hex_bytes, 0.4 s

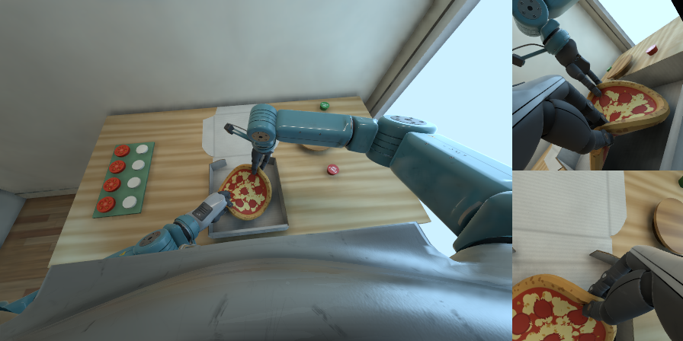R 0 528 290, -28 87 -41, 49 49 72, 0, tips 14 35 125, 22 48 125, 4 50 125. L -87 528 164, 25 90 36, -51 43 -74, 0, tips 15 -36 125, 21 -51 126, 4 -51 126. Base. Camera 1415, 0 88 47, 100 0 0

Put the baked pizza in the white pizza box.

8088FE9C47B7804800FFF8008008008008008008008008007FE8DE9D880C802805FFF800800800800800800800800800800800800
